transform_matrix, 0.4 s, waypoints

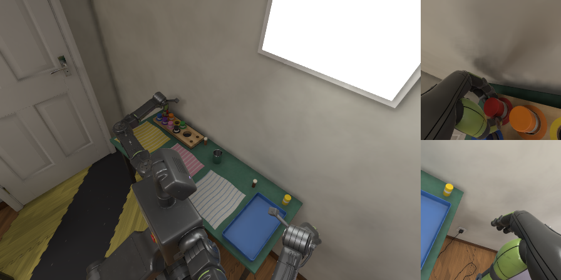R 337 -371 255, 0 0 -100, 100 0 0, 96, tips 15 -12 123, 21 106 124, 4 106 125, -13 107 122, -28 104 102. L 357 735 57, -1 3 -100, -51 -86 -2, 25, tips 15 -26 124, 24 -67 125, 5 -65 125, -10 -43 56, -22 -41 51. Base. Camera -120 -431 1076, 42 55 -72, 83 -56 5
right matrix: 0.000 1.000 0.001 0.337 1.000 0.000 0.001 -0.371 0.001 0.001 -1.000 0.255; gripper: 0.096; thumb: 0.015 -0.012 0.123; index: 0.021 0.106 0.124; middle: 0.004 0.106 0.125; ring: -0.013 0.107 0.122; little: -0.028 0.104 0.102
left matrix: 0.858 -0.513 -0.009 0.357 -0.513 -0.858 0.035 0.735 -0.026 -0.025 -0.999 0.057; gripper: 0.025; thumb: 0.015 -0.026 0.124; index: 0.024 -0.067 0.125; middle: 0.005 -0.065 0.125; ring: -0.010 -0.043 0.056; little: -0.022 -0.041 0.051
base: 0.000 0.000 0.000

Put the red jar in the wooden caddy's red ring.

right matrix: 0.000 1.000 -0.001 0.337 1.000 0.000 0.001 -0.370 0.001 -0.001 -1.000 0.255
left matrix: 0.858 -0.513 -0.012 0.358 -0.512 -0.858 0.034 0.736 -0.028 -0.023 -0.999 0.058; gripper: 0.023; index: 0.024 -0.068 0.125; middle: 0.005 -0.066 0.125; ring: -0.010 -0.043 0.055; little: -0.021 -0.040 0.052
